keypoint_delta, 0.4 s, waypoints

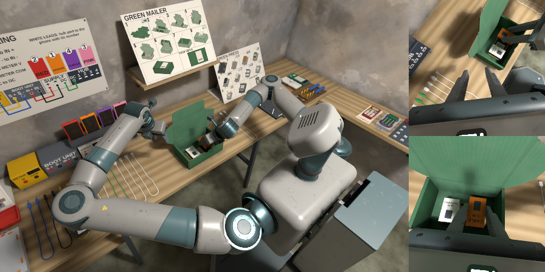R 22 882 833, -36 80 48, 79 -1 61, 46. L -179 748 707, 16 91 38, 97 -8 -21, 45. Base. Camera 951, 2 71 70, 100 -2 0

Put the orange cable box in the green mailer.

R501539501507499504491500492 L458487522531494471541493519 B500500500
